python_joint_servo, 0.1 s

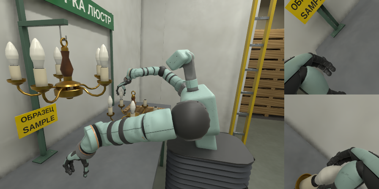R joints 123 71 -96 97 103 -80 87, 622 -216 215, -1 -1 -100, 99 -13 -1, 40, tips 12 13 104, 20 66 106, 6 67 106. L joints 46 113 -50 107 104 -37 30, 498 482 86, 0 -1 -100, -100 0 0, 45, tips 12 -10 104, 20 -68 105, 6 -68 105. Torso joints 154. Base. Camera 162 852 498, 25 -94 -24, -97 -26 2
right.servo_j([2.144, 1.232, -1.669, 1.699, 1.805, -1.388, 1.515])
right.gripper.move(0.040)
right.move_thumb(0.012, 0.013, 0.104)
right.move_index(0.020, 0.066, 0.106)
right.move_middle(0.006, 0.067, 0.106)
left.servo_j([0.804, 1.979, -0.870, 1.873, 1.819, -0.648, 0.517])
left.gripper.move(0.045)
left.move_thumb(0.012, -0.010, 0.104)
left.move_index(0.020, -0.068, 0.105)
left.move_middle(0.006, -0.068, 0.105)
torso.move(0.154)
base.move(0.000, 0.000, 0.000)

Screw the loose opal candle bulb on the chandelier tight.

right.servo_j([2.030, 1.308, -1.554, 1.653, 1.932, -1.157, 0.844])
right.gripper.move(0.041)
right.move_thumb(0.012, 0.012, 0.104)
left.servo_j([0.803, 1.978, -0.870, 1.872, 1.816, -0.649, 0.518])
left.move_thumb(0.012, -0.011, 0.104)
left.move_index(0.020, -0.069, 0.105)
left.move_middle(0.005, -0.068, 0.105)
